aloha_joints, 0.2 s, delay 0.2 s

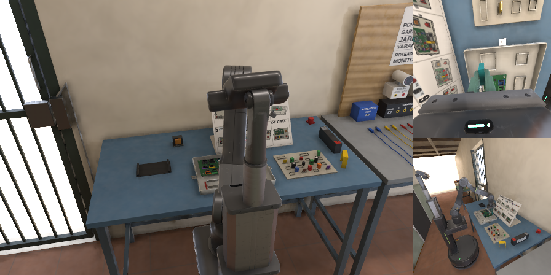R joints 18 37 81 0 63 -108, 528 -223 932, 0 -1 -100, -100 -1 0, 11. Torso joints 410. Base. Camera -721 185 1771, 84 -12 -53, -16 -99 -3
[0.315, 0.638, 1.408, -0.007, 1.098, -1.889, 0.10, 0.410, 0.000, 0.000, 0.000]

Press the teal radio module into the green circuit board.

[0.104, 0.599, 1.492, 0.000, 1.054, -1.681, 0.00, 0.410, 0.000, 0.000, 0.000]
